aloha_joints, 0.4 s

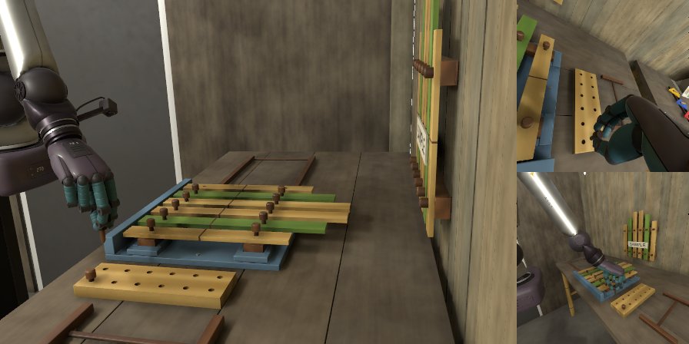R joints 33 18 -1 134 -13 -10 10, 394 -198 102, 0 0 -100, 86 -51 0, 7, tips 15 35 124, 24 58 125, 6 56 125, -10 42 57, -22 41 51. Torso joints 650. Base. Camera 837 -834 362, -25 93 -26, 97 25 -5
[0.569, 0.319, -0.022, 2.335, -0.225, -0.166, 0.181, 0.07, 0.015, 0.035, 0.124, 0.024, 0.058, 0.125, 0.006, 0.056, 0.125, -0.010, 0.042, 0.057, -0.022, 0.041, 0.051, 0.650, 0.000, 0.000, 0.000]

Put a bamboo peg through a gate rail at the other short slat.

[0.503, 0.215, 0.081, 2.407, -0.254, -0.132, 0.176, 0.00, 0.016, 0.046, 0.121, 0.022, 0.052, 0.123, 0.006, 0.051, 0.122, -0.011, 0.042, 0.056, -0.022, 0.042, 0.051, 0.650, 0.000, 0.000, 0.000]
